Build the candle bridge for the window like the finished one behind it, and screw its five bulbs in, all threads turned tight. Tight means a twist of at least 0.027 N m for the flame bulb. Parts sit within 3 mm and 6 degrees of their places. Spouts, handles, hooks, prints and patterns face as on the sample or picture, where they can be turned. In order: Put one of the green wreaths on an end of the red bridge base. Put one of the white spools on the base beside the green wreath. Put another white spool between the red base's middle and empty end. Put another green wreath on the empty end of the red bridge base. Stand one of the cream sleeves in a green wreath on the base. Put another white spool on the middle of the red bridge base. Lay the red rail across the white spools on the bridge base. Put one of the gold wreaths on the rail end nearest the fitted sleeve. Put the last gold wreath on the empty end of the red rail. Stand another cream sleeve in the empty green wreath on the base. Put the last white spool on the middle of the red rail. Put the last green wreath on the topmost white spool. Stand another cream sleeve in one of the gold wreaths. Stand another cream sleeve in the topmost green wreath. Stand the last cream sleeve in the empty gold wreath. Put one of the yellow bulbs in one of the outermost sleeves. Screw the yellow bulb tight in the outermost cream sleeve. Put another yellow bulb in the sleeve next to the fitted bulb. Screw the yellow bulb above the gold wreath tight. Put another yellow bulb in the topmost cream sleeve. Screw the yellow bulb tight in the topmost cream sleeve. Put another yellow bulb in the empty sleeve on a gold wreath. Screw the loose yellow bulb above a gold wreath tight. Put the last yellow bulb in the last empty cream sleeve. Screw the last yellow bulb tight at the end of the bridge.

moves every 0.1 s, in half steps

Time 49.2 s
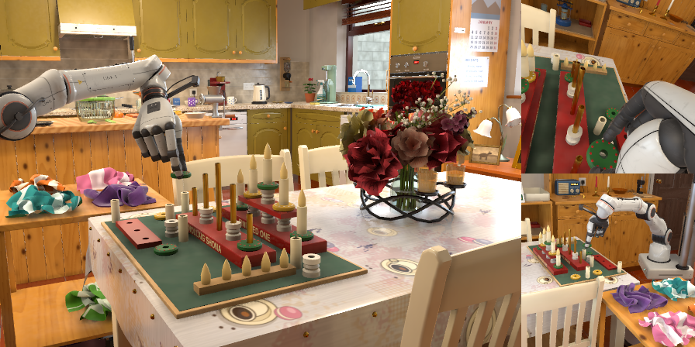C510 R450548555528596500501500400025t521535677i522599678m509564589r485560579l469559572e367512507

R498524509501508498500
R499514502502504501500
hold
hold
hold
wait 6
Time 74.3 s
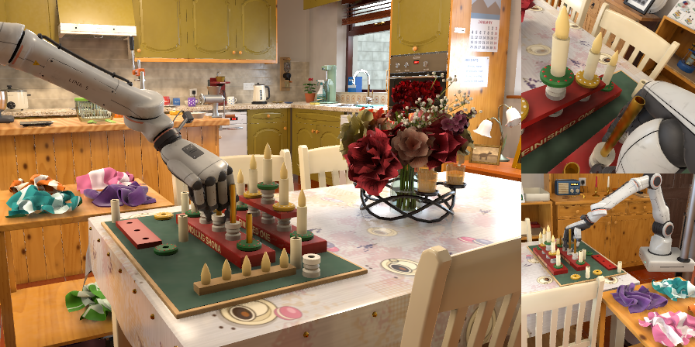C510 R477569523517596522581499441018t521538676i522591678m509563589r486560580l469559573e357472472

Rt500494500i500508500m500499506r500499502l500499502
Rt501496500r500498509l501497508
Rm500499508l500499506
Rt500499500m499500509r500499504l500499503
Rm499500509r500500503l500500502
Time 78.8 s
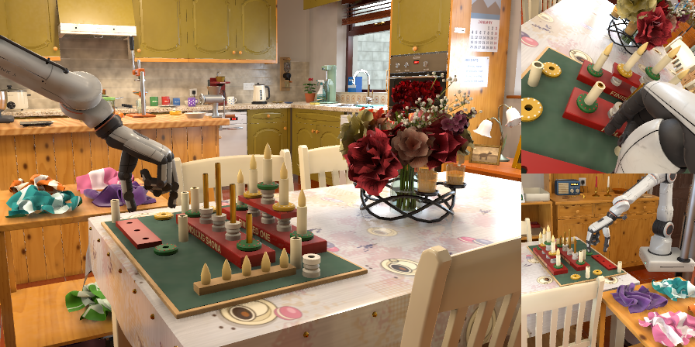C510 R436564534501600506596497527059t521514680i525623681m507567639r486557594l470555584e331463456

Rt501465497i509533497m500582553
Rt500477496i508519496m502571525
Rm502537503
Ri502503499m501512499
hold
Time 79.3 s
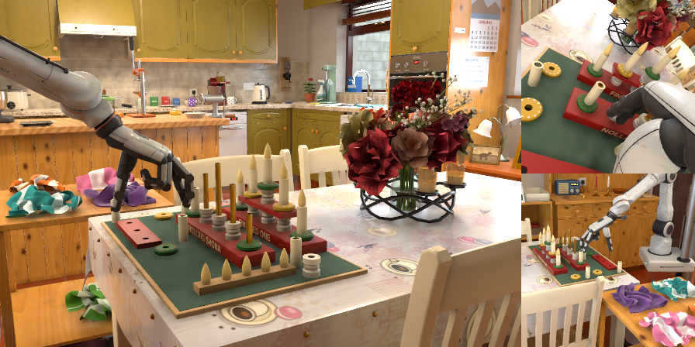C510 R436564534501600506596497527136t521485675i534648677m509648678r486557594l470555584e331463456

R496494499498498499500t500506501i500492501m500494500
R493488499498494499500t500512501i500487501m500488500
R482492503497488500500t500515501i500486501m500488500
R467502508496480502500t500512500i500489500m500488500
R457518511494476500500t500512500i500489500m500488500
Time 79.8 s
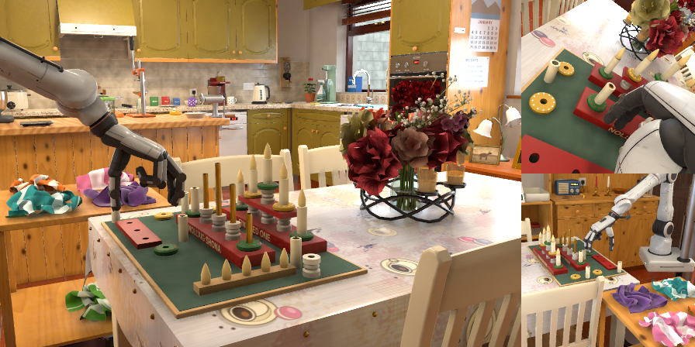C510 R431564536501600503593498538109t522502677i534630678m508633678r486557594l470555584e329463454

R461536509494478500500t500513500i500490500m500488500
R471544507496484502500t500513500i500489500m500488500
R485536503499492502500t500511500i500489500m500488500
R493522499t499500500i500500499m500499500
R500508497t500505500i500498500m500497500r500501498l500500499
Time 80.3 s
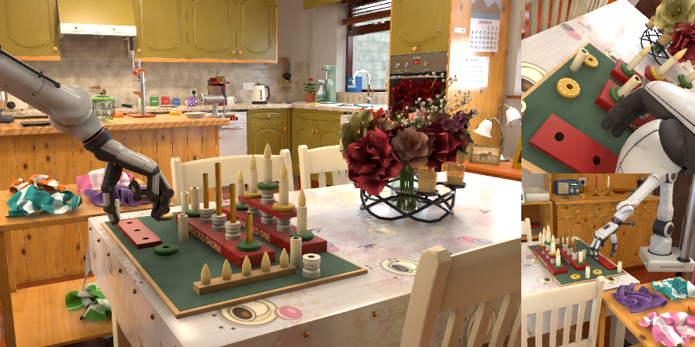C510 R426573537501600500588499547079t521516677i534617678m508617678r486557594l470555584e330463455

Rt500502500i500496500m501496500r500501500l500500501
Rt500504500i500495500m500495500
R498498499500498500500t500502500i500499500m500499500r500500501l501500500
Rt500509499i500497499m500497499r500500498l501500497
Rt500501500i500499500m500498500r500499500l500500499
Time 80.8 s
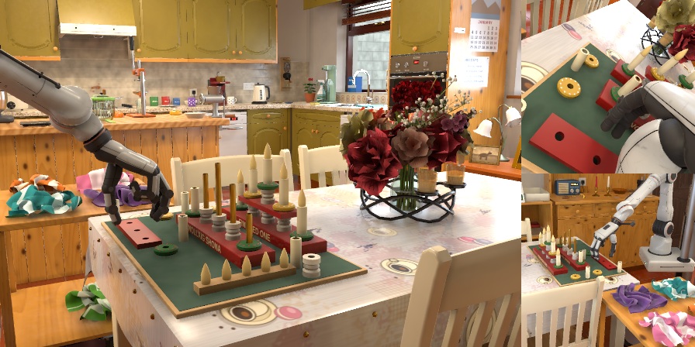C510 R426573537501600500588499548068t521523676i534613678m509613678r486557592l470555583e330463455

Rt500505500i500495500m500495500r500500498l500500499
R501502498t500496500i500501500m500501500r500500502l500500502
R501512498t500497500i500501500r500500501
R500522497m500502500
R498528499
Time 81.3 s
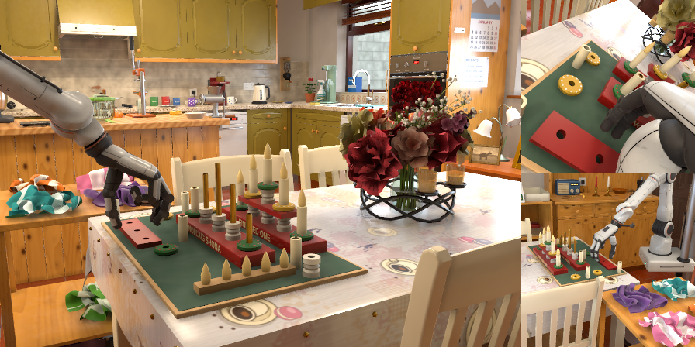C510 R426576537500600500588500548072t521520676i534613678m509613678r486557594l470555585e331463456

R498526499500502500500
R498520499
R500510497
hold
R500500497
hold
Rm500501500
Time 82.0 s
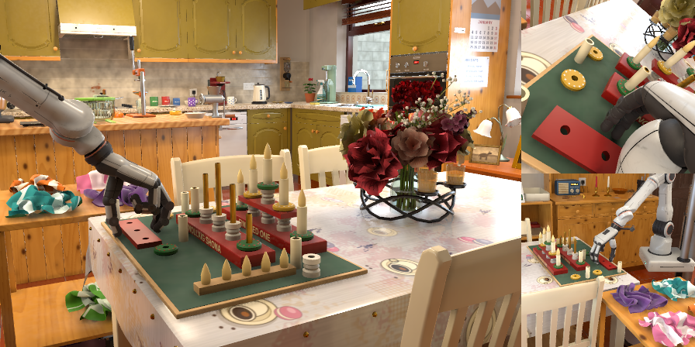C510 R426580537501600500588499547071t521520676i534613678m509613678r486557594l470555585e333463458

Rt500506500i500495500m500495500
Rt500512500i500489500m500489500
Rt500512500i500488500m500488500
Rt500511500i500488500m500488500
Rt500498500i500495500m500501500
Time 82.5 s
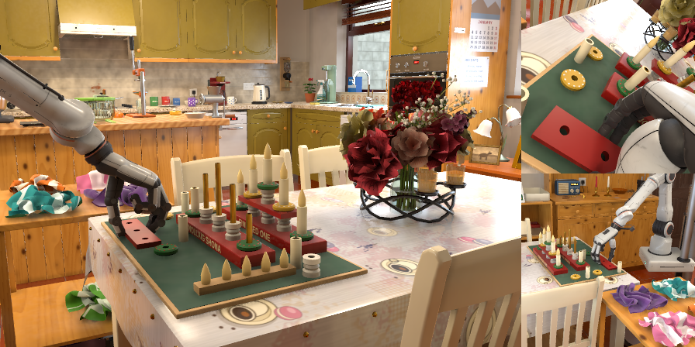C510 R426580537500600500588500547052t521528677i534601678m509602678r486557594l470555585e333463458

Rt501505499i500499500m500499499r500500499l500500499
Rt501513497i499497499m500496498r500500496l501500496
Rt502519496i499494498m500492497
Rt501517497m500492498r500500496l501501496
R500496500t501518497i499491498m500491498r500500496l501501496
R501488498t501517497i499491499r500500496
